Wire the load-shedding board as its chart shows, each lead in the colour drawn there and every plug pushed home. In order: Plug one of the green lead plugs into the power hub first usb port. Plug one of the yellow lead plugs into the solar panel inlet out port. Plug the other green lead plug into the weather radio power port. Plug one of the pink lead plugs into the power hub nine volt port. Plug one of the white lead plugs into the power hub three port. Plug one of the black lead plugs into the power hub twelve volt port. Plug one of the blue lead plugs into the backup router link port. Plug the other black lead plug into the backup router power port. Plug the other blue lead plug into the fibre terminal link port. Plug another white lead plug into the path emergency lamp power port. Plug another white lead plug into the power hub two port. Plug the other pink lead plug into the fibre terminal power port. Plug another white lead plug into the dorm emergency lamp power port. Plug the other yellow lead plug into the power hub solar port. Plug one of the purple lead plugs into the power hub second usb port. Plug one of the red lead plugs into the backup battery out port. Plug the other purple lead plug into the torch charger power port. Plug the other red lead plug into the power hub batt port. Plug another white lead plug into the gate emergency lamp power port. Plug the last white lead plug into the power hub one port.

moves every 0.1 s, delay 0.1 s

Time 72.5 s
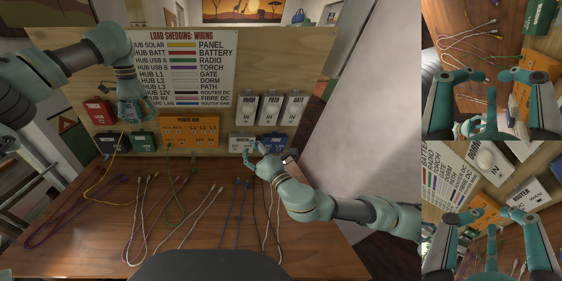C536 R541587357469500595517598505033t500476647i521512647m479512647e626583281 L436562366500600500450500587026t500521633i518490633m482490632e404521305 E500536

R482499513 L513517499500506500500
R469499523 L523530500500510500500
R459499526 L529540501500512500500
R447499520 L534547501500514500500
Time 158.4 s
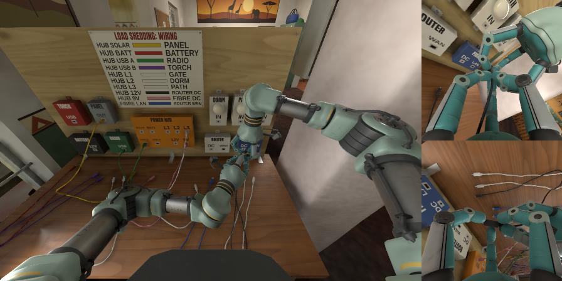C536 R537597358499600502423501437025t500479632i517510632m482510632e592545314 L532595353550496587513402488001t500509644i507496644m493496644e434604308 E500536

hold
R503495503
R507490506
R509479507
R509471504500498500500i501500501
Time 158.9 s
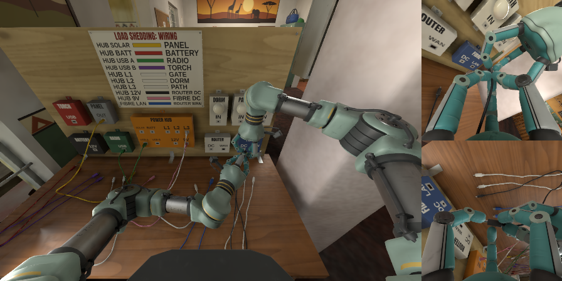C536 R538595360499600502423501437025t500479632i518510632m482510633e592544314 L532595353550496587513402488001t500509644i507496644m493496644e434604308 E500536

R506467498499491499500
R504471491499483499500 L498499499
R500481486499478499500 L489499501500498500500
R498492485499477499500 L477501504501496500500
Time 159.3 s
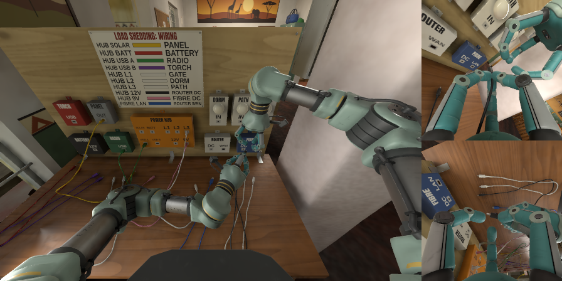C536 R540585359500600501434501425026t500479633i518510633m482510633e593538312 L531595353550496587513402488001t500509644i507496644m493496644e433604308 E500536

R497498487499480499500 L462502509502493500500
R497500489499485499500 L450503512502491499500e465500491
R498499493499491500500 L441503514502489499500
L436504514502488499500
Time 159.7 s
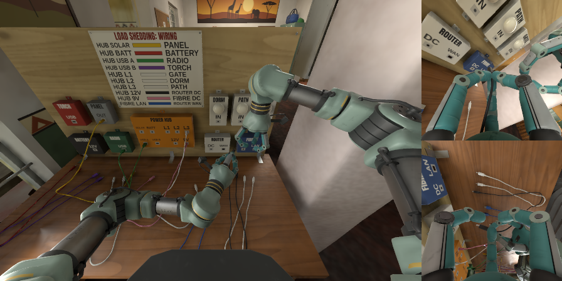C536 R540585355500600500450500414026t500479633i518510633m482510633e594539312 L516597357541494591514402488001t500509644i507496644m493496644e422604305 E500536

L434505515503488499500
L434505515503488499500
L434504516503488500500e460494483
L435504516503487500500e462493483
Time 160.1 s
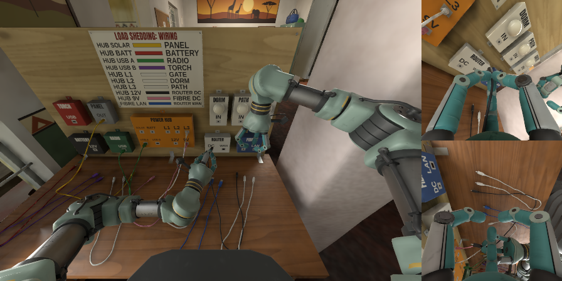C536 R540585355500600500451500413026t500479633i518510633m482510633e594539312 L493599363528491596515402487001t500509645i507496644m493496644e408604299 E500536

L435504516503487499500e465492482
L435504516502487499500
L435505516502488499500
L436507516502488500500
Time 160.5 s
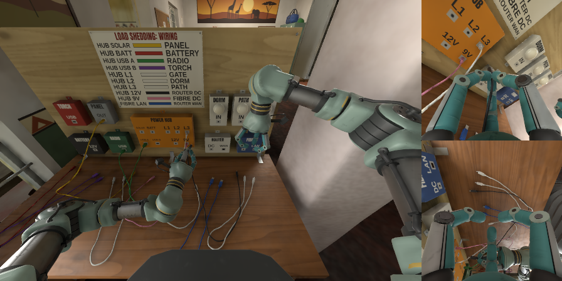C536 R540585355500600500451500413026t500479633i518510633m482510633e594539312 L474600368515489598516402486001t500509645i507496644m493496644e398602294 E500536

L444515519502489500500
L455524522502491500500
L472534526
L486537527e512508506
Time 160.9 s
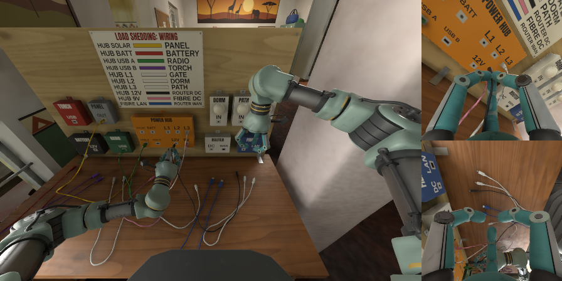C536 R540585355500600500451500413026t500479633i518510633m482510633e595539312 L454608376502486599518403486001t500509645i507496644m493496644e391602287 E500536

L496530527e516506511
L500519524e516503513
L501508516e511500509
R500499498
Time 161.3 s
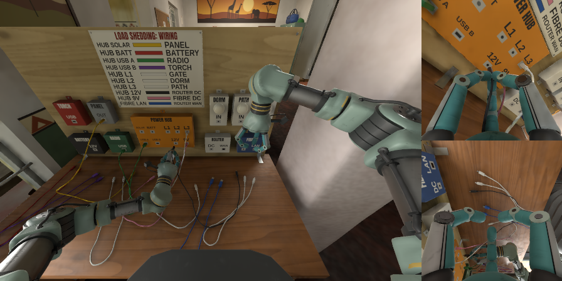C536 R540585355500600500451500413026t500479633i518510633m482510633e594539312 L453617385502486599518403486001t500509645i507496644m493496644e395603290 E500536

hold
L500499499
hold
hold
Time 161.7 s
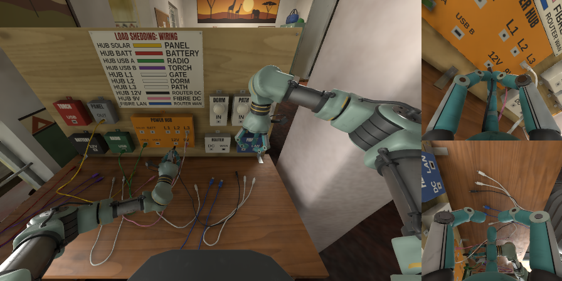C536 R540585355500600500451500413026t500479633i518510633m482510633e594539312 L453617386502486599518403486001t500509645i507496644m493496644e395603291 E500536

hold
hold
L501498499
hold
R501499499
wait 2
L501498505
L501498511501499500500
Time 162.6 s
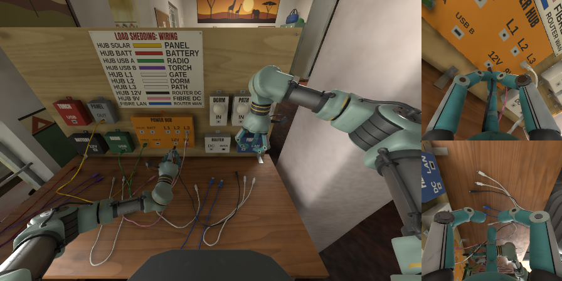C536 R540585355500600500451500413026t500479633i518510633m482510633e594539312 L453617386502486599518403486001t500509645i507496644m493496644e395603291 E500536

L501498514
L501499512
L500498510
R500498498 L500498507
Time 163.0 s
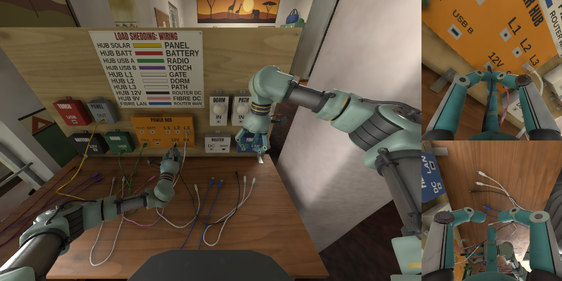C536 R540585355500600500451500413026t500479633i518510633m482510633e594539312 L453617390501485599518403485001t500509645i507496644m493496644e398603293 E500536

L500498505
hold
hold
hold
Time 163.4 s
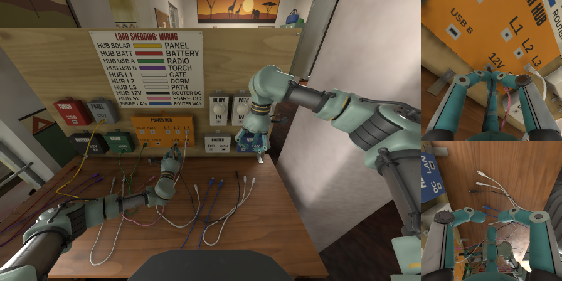C536 R540585355500600500450500413026t500479633i518510633m482510633e595539312 L453617392501485599518403485001t500509644i507496644m493496644e399603294 E500536

L500498504
L500498507
L500498509
L499498511
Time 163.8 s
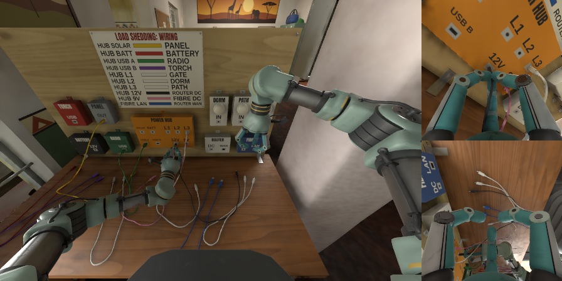C536 R540585355500600500451500413026t500479633i518510633m482510633e594539313 L453617393501485599518403485001t500509644i507496644m493496644e399603295 E500536

L499498512
L498497513
L499498510
L499497509
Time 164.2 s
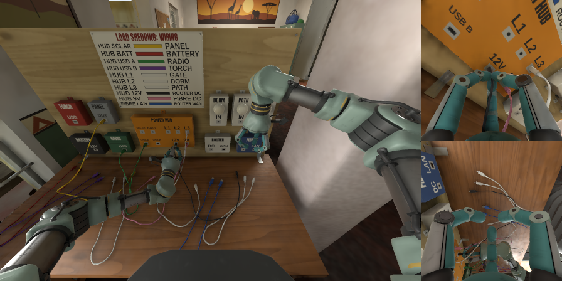C536 R540585356500600500451500413026t500479633i518510633m482510633e594540313 L453618395501485599518403485001t500509644i507496644m493496644e400603296 E500536

L500497505
L500498501
L500498499
L500498497
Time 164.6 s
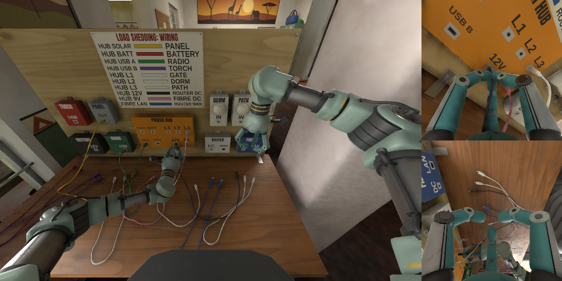C536 R540585356500600500451500413026t500479633i518510633m482510633e594540313 L453617395501485599518403485001t500509644i507496644m493496644e400603296 E500536

hold
hold
hold
L500498500i485509490
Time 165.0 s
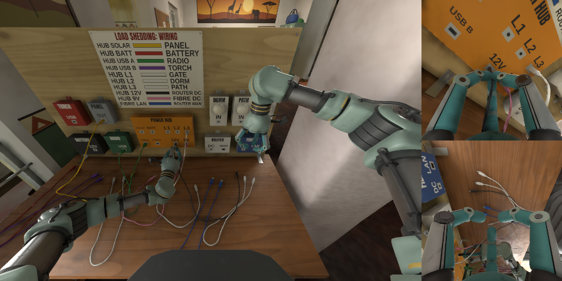C536 R540585355500600500451500413026t500479633i518510633m482510633e594539312 L453617393501485599518403485001t500509644i507496644m493496644e399603294 E500536

L500498501t500494497i491505494m509505494
Lt500506500i503498499m497498499
L500497500t500514502i512493502m488492502
L501494492t500515503i514492503m486491503
L501489482t500511502i512493503m488493503
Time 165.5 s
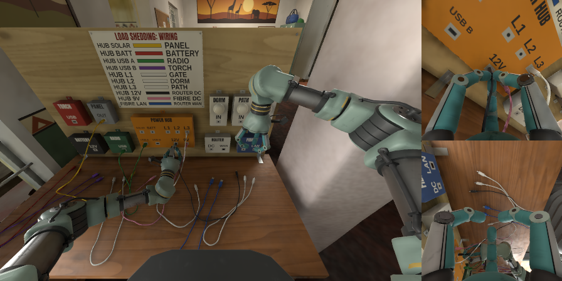C536 R540585355500600500451500413026t500479633i518510633m482510633e594539312 L453617393501485599518403485016t500518645i513492645m487492645e399603294 E500536

L501480470t500504500i506497501m494497501e483494492
L501471463499502500500t500501500i502499500m498499500
L503464457498505500500
L506460454496508500500
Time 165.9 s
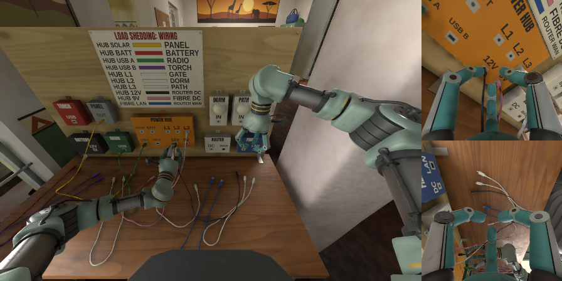C536 R540585355500600500451500413026t500479633i518510633m482510633e595539312 L453611385502486599518403486033t500524646i521488646m479488647e394601291 E500536

L509458453495512501500
L512458454494514501500
L512461457493515501500
L512465461493514501500
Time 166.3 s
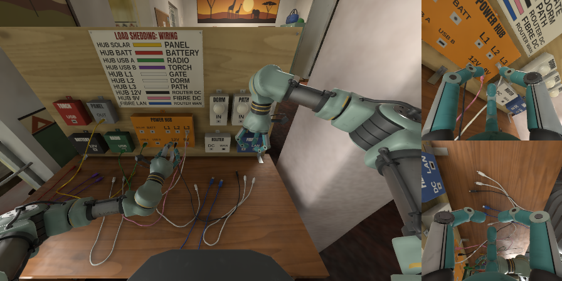C536 R540585355500600500451500413026t500479633i518510633m482510633e595539312 L456598370514492599517402490033t500524647i521488646m479488646e383593286 E500536

L509471469495512501500
L507478476497509501500
L505486486498506500500
L503493493e497491500
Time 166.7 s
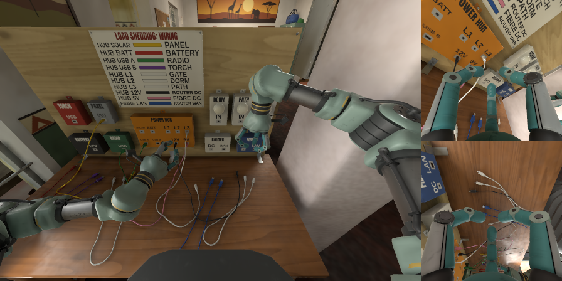C536 R540585355500600500451500413026t500479633i518510633m482510633e595539312 L460588358529499596517402494033t500524647i521488646m479488646e376583282 E500536

hold
hold
hold
hold
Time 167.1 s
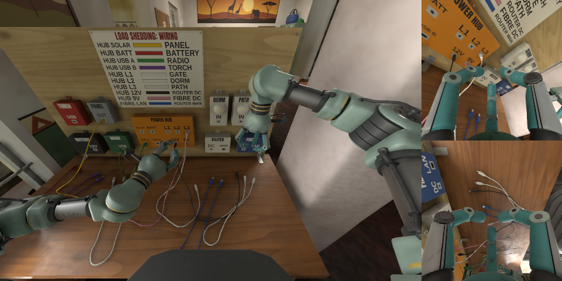C536 R540585355500600500451500413026t500479633i518510633m482510633e594539312 L461587357530500595516401495033t500524647i521488646m479488646e375582282 E500536

R497506500500505500500t500496500i503502500m496502500
R492515502500512500500
R486527505500520500500i503502500
R482535507501526500500
R478541509501531500500
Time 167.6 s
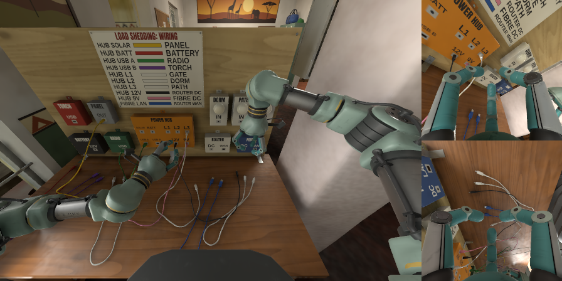C536 R538590356500600499441500419033t500476633i521512633m479512633e593541314 L460587357530500595516401494033t500524647i521488646m479488646e375582283 E500536

R476545509501533500500
R475547509501535500500
R475547509501535501500
R475547509501535501500
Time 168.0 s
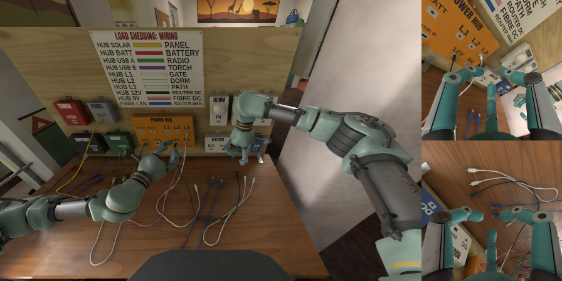C536 R529607360501600500412501452034t500475632i522512633m478512633e584550318 L461587357530500595516401495033t500524647i521488646m479488646e375582282 E500536

R475547510501535501500
R476548510500535500500
R476547510500535500500
R477544509501533500500
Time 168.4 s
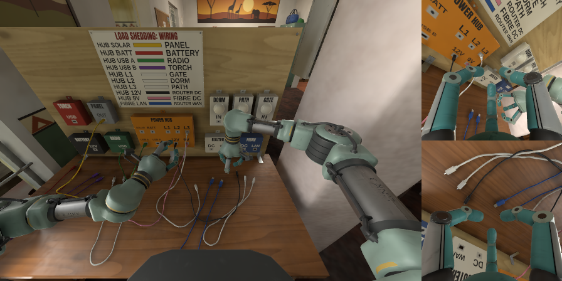C536 R520624364500600499400500492034t500475632i522512633m478512633e574558321 L461587357530500595516401495033t500524647i521488646m479488646e375582282 E500536

R479540507501530500500
R484532506501524500500
R488523504501518501500
R493512502501510501500
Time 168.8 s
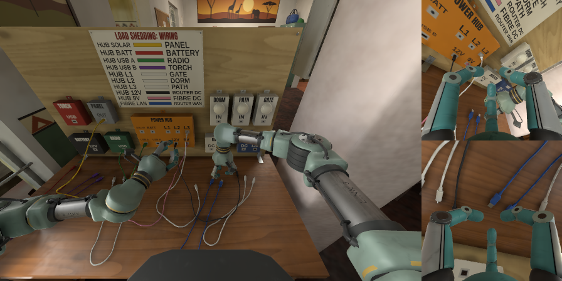C536 R514636366501600499403501523034t500475632i522512633m478512633e566564322 L461587357530500595516401495033t500524647i521488646m479488646e375582282 E500536

hold
hold
hold
hold
hold
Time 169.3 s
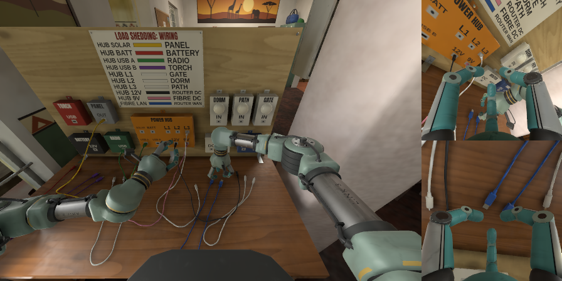C536 R512640367500600500405500532034t500475632i522512633m478512633e564566322 L461587357530500595516401494033t500524647i521488646m479488646e375582282 E500536

R502499499
hold
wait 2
R502508494500502500500
R503518490
